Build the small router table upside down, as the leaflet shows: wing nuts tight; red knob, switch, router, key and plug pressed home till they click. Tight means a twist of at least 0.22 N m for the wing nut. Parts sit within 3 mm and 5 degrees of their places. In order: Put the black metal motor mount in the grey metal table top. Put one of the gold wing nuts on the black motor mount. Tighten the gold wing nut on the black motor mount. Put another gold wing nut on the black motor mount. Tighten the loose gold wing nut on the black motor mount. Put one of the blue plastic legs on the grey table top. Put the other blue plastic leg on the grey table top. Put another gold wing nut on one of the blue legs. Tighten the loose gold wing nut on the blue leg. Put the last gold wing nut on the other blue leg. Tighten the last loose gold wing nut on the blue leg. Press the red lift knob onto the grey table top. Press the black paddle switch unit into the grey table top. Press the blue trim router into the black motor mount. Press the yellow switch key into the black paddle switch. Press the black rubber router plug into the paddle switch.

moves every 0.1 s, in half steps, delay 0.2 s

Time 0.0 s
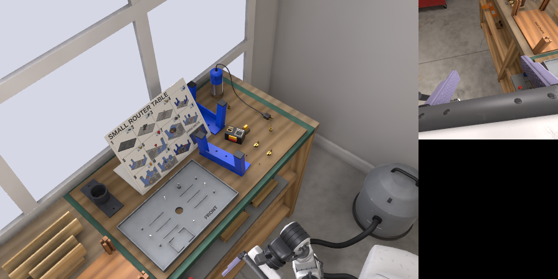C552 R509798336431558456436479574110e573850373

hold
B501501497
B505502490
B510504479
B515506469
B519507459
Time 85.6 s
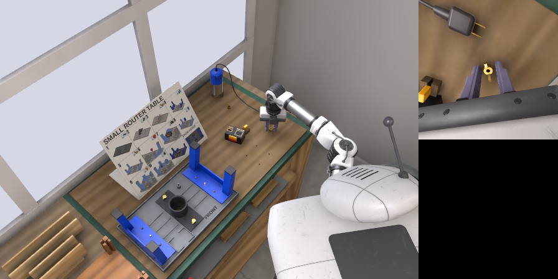C552 R558853533501600501600499492027e611799460

hold
hold
hold
hold
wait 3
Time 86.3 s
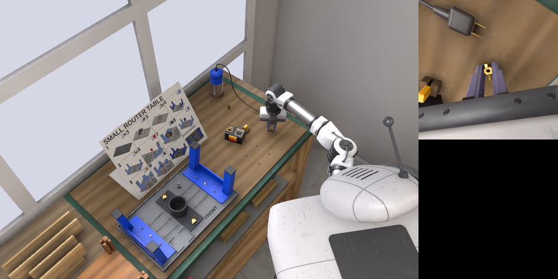C552 R558854533501600501600499492014e611799460

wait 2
R498474499e501492498
R494444495504498500500e505482498
R477422483514498502500
R462418468522496504500
R446424454529496505500
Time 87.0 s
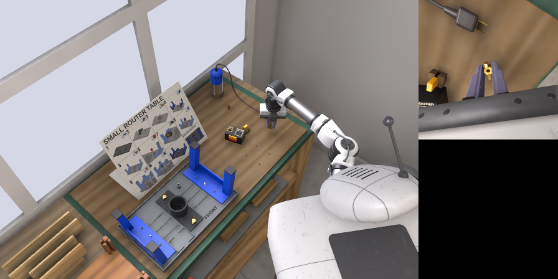C552 R557846532501600503600500493014e611797460

R437436446531496508500
R431448440534494512500
R426456436534494512500
R423464434533494514500
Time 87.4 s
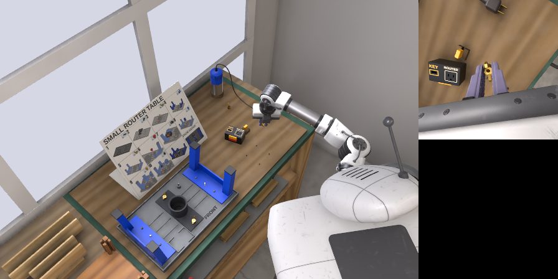C552 R543829520494596529600507497014e621791455

R419470433530492516500e505508498
R421476429525490517500
R420480426519490516500
R419484424507492512500
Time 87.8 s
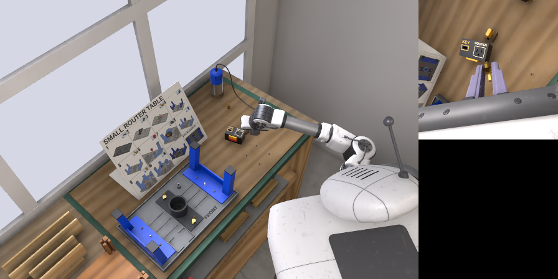C552 R528823507483586547598517505014e623790454

R420488422497492510500
R421490420494490508500
R421492420494490508500
R419494419494490508500
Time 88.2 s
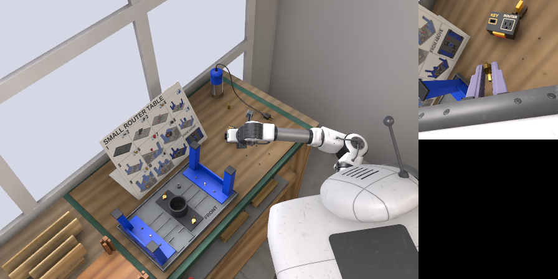C552 R511819490472582550596525512014e617790457

R419496419492490507500
R421498420492488507500
R421498420492488507500
R420500417492490507500
